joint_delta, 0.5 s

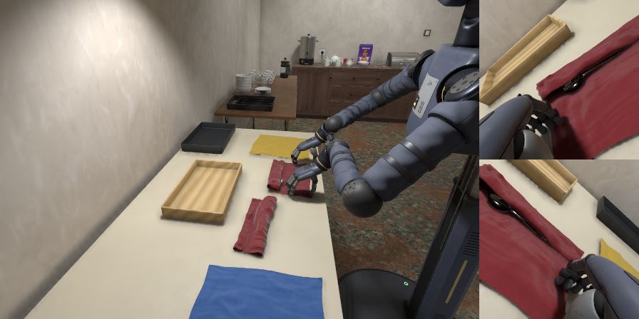R joints 28 56 -64 115 17 -56 61, 461 -222 814, 1 0 -100, 99 13 1, 59, tips 15 9 124, 21 83 125, 4 83 125, -13 84 122, -27 85 109. L joints 40 20 -82 105 4 -91 88, 443 12 814, 1 0 -100, -99 -13 -1, 59, tips 15 -10 124, 21 -83 125, 4 -83 125, -12 -83 122, -27 -85 109. Torso joints 754. Base. Camera 375 970 1409, 29 -85 -44, -95 -32 -1

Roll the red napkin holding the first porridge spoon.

R506491500486505503493475t500508500i500490500m500491500r500489500l500492500 L511500496487512511502484t500493500i500510500m500509500r500511499l500508500 T499 B500500500
